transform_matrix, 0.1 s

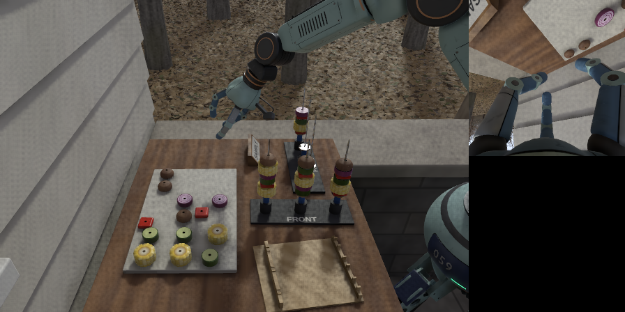R 425 -496 171, 42 -32 -85, 91 9 41, 52, tips 0 -8 147, 48 28 146, -33 19 147. Base. Camera 724 313 656, -31 -76 -57, -92 38 -1
matrix: 0.055 0.908 0.415 0.425 0.943 0.089 -0.319 -0.496 -0.327 0.409 -0.852 0.171; gripper: 0.052; thumb: 0.000 -0.008 0.147; index: 0.048 0.028 0.146; middle: -0.033 0.019 0.147
base: 0.000 0.000 0.000

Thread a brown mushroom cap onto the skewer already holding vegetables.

matrix: 0.034 0.902 0.431 0.479 0.944 0.112 -0.309 -0.498 -0.327 0.418 -0.848 0.143; index: 0.048 0.029 0.146
